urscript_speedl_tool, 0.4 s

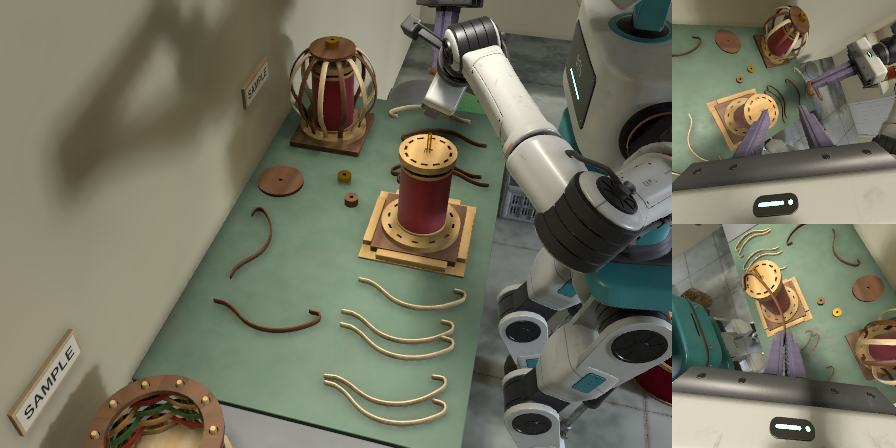R 205 680 1192, -10 86 -50, -69 30 66, 5. L 171 606 973, -1 72 69, 44 -62 65, 54. Base. Camera 958, 0 68 73, 100 1 0

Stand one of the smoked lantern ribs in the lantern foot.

speedl(in_tool([0.198, -0.110, 0.022, 0.26, 0.34, -0.92]), a=5) # right
rq_move(255) # right
speedl(in_tool([0.051, 0.086, -0.036, -0.06, -0.09, -0.75]), a=5) # left
rq_move(176) # left
set_base([0.000, 0.000, 0.000])
